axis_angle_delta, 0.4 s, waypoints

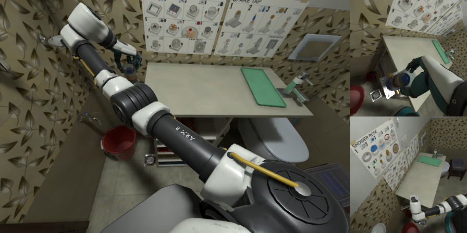R 683 -197 129, 0 0 -100, 11 -99 0, 51, tips 16 13 124, 24 79 125, 6 79 125, -10 43 56, -22 42 51. Base. Head -34 45. Camera 125 -47 474, 48 -39 -78, -55 -83 8

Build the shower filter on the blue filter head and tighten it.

position: 0.0 0.1 -0.2; rotation: 0.01 0.01 1.00 18.9; gripper: 6.5; thumb: -0.1 -0.8 0.0; index: 0.0 1.0 0.0; middle: 0.0 1.0 0.0; ring: 0.0 -0.1 0.2; little: 0.1 -0.1 0.1
base: 0.0 0.0 0.0
